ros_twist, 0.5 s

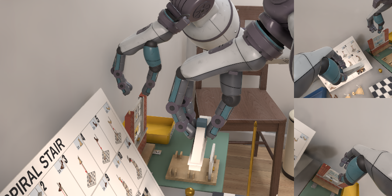R 767 -68 961, 3 -1 -100, 100 -3 3, 27, tips 22 34 153, 33 81 155, 9 82 154. L 587 249 1019, 8 -1 -100, -100 4 -8, 11, tips 22 -42 153, 33 -73 155, 9 -74 155. Camera 555 933 1336, 17 -91 -37, -98 -19 1

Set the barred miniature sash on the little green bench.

right_twist: {linear: {x: 0.000, y: 0.003, z: -0.013}, angular: {x: 0.01, y: 0.00, z: 0.00}}
right_gripper: {position: 0.026}
right_thumb: {thumb_x: 0.000, thumb_y: 0.000, thumb_z: 0.000}
right_index: {index_x: 0.000, index_y: 0.000, index_z: 0.000}
right_middle: {middle_x: 0.000, middle_y: 0.000, middle_z: 0.000}
left_twist: {linear: {x: -0.007, y: 0.011, z: -0.001}, angular: {x: 0.00, y: 0.00, z: 0.00}}
left_gripper: {position: 0.000}
left_thumb: {thumb_x: 0.000, thumb_y: 0.000, thumb_z: 0.000}
left_index: {index_x: 0.000, index_y: 0.000, index_z: 0.000}
left_middle: {middle_x: 0.000, middle_y: 0.000, middle_z: 0.000}
